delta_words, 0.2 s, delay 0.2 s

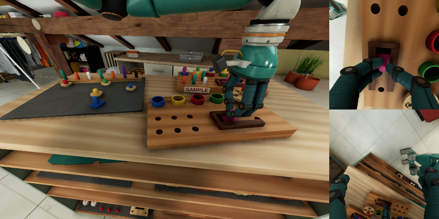R 386 -97 -123, 0 100 0, -85 0 -53, 126, tips 0 -75 146, 12 74 147, -12 74 147. L 176 171 236, 1 100 -2, -12 2 99, 4, tips 0 11 145, 12 -10 146, -12 -11 146. Base. Head 46 36. Camera 238, 0 59 81, 100 0 0

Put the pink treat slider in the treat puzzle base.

R right 0 L right 1 open 9t500505501i500495501m500495500 B500500500 E500500
